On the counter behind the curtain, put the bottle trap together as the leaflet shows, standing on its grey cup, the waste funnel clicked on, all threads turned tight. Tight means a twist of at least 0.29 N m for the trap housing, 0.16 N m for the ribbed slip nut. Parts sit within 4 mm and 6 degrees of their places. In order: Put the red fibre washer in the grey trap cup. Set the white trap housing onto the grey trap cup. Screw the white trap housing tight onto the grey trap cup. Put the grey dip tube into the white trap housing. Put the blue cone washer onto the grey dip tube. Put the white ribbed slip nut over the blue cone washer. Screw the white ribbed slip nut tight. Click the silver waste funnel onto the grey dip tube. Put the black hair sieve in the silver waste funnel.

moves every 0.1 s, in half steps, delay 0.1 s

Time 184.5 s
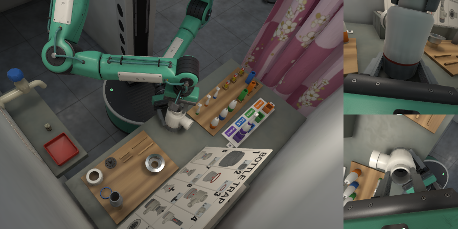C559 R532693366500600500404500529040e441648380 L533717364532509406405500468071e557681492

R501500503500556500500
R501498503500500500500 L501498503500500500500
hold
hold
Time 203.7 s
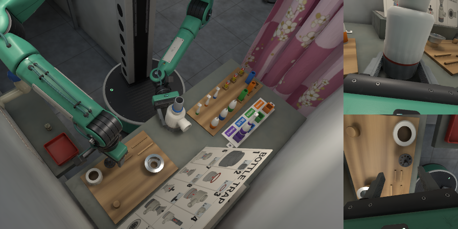C559 R473702317500600500417500556072e407620376 L533717364531509405405500469071e558681493

R439530452
R459520468
R478508483
hold
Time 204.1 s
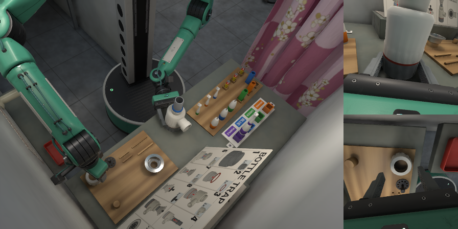C559 R463707308500600500417500556072e407621376 L533717364531509405405500469071e558681493

hold
hold
R499522502
R499544502
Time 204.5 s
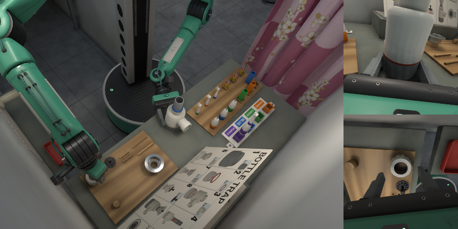C559 R463709308500600500417500556072e408622376 L533717364531509405405500469071e558681493

R500550504e525520495
R501540503
R501522503
hold
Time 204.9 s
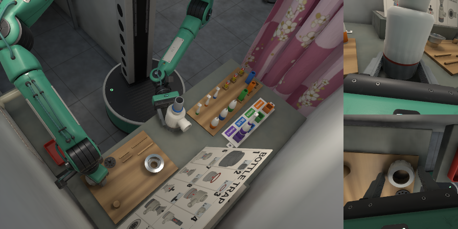C559 R463718308500600500417500556072e411625376 L533717364531509405405500469071e558681493

hold
hold
R501496503500500500476
hold
hold
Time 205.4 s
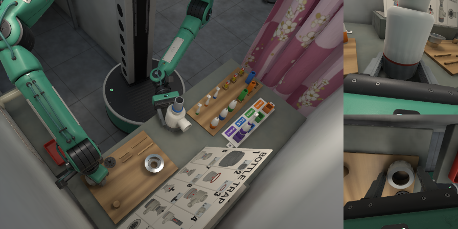C559 R463718308500600500417500556054e411625376 L533717364531509405405500469071e558681493

hold
R501494503
R502474505
R506448507
R523430519
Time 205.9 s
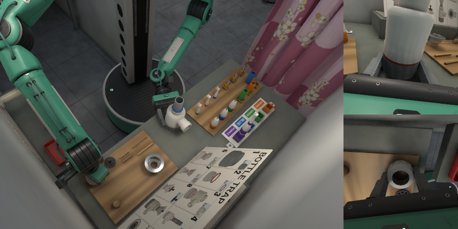C559 R463715309500600500417500557053e409623376 L533717364531509405405500469071e558681493

R541422534
R555428546
R566436552
R569442555
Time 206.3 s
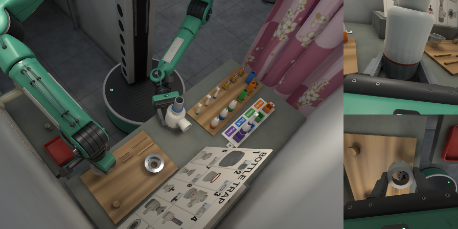C559 R472700316500600500417500556053e407619376 L533717364531509405405500469071e558681493

R569442555500500500500e513490488
R569444555e518490485
R569444555
R568444557
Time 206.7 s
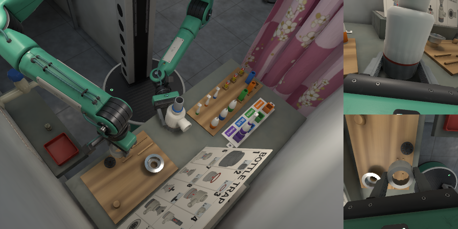C559 R487688327500600500417500556053e409617374 L533717364531509405405500469071e558681493

R570444558
R571448556
R575454557
R575462562e552506481
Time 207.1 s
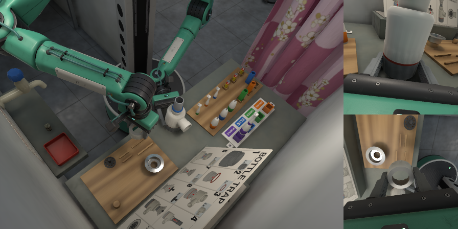C559 R502677339500600500417500556053e417618370 L533717364531509405405500469071e558681493

R579470563e556510482
R579482563e561514484
R575490562498500499500e564516488
R560494550
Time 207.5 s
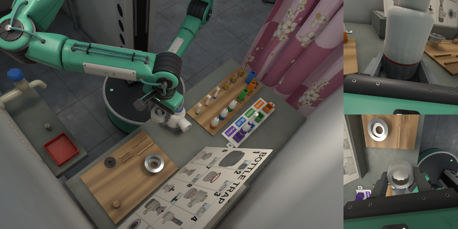C559 R519672352500600500417499556053e430620367 L533717364531509405405500469071e558680493

R542496537
R522498521
hold
hold
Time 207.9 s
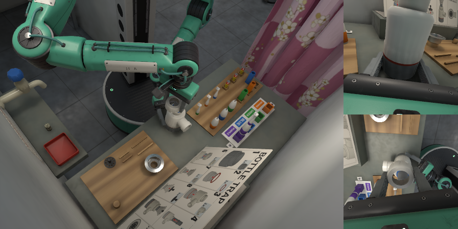C559 R527672358500600500417500556053e435622366 L533717364531509405405500469071e558680493

hold
R513498522
R526502539
R529508543
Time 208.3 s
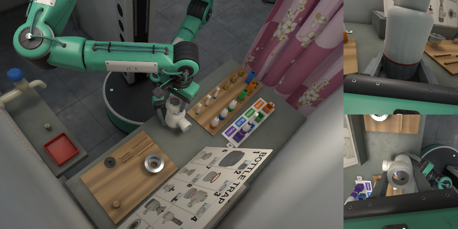C559 R528672361500600500417500556053e438623366 L533717364531509405405500469071e558680493

R522512534
R511516521
R503522510
R501536503
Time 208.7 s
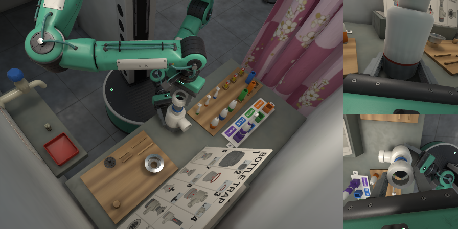C559 R532675366500600500417500556053e440626367 L533717364531509405405500469071e558680493

R501550503
R501552503e500516506
R501544503
R499528502
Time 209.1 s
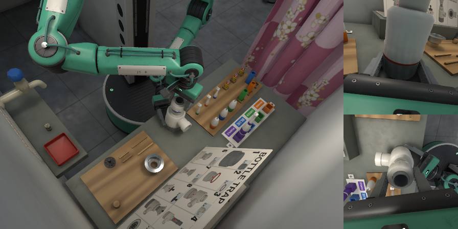C559 R532686366500600500417500556053e440630368 L533717364531509405405500469071e558681493

R499514504
R501504503
R501504503
hold
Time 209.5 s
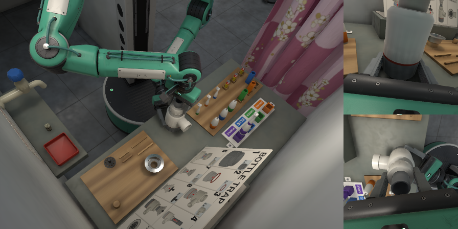C559 R532689366499600500417500556053e440631369 L533717364531509405405500469071e558681493

hold
R501500503501518498500
R501496503499538497500
R503494503499560497500
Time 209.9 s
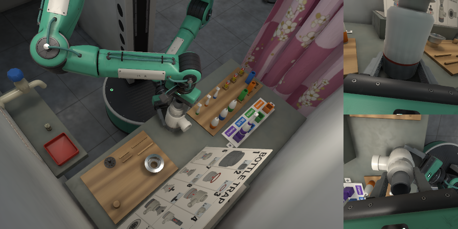C559 R532689366499600500423499564053e440632370 L533717364531509405405501469071e558681493

R503494503498572499500e504514508
R503496503498564499500
R501496503499544497511
R501496503499504497500
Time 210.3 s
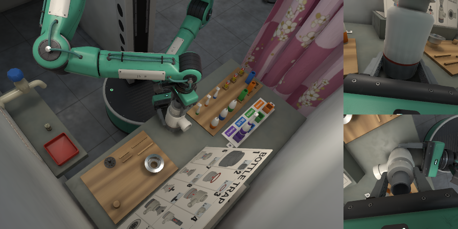C559 R532689366499600500459499591053e440635371 L533717364531509405405500469071e558681493

R499494502500462500500
R499498502500424500500
R500498500500400500500e499472485
R501498503502392501500
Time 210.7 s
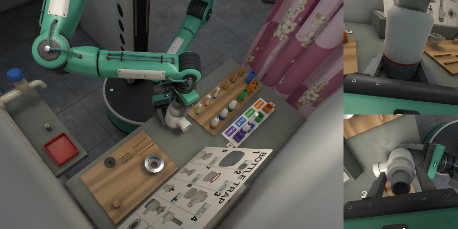C559 R532689366500600500430500571064e440631369 L533717364531509405405501469071e558681493

R501496503502390501500
R499498502500390500500
R499498502499390502500e503472486
R501498503501390503500
